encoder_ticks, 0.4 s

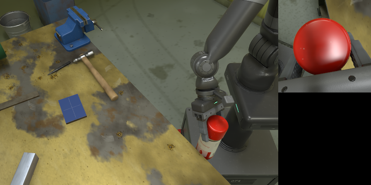R joints -26 9 11 129 49 44 51, 330 354 103, -21 52 -83, 80 58 17, 69. Camera 568 769 791, 0 -64 -76, -100 1 0
1750,2155,2169,3513,2601,2545,2628,69

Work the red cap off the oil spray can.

1755,2141,2171,3528,2620,2536,2604,57
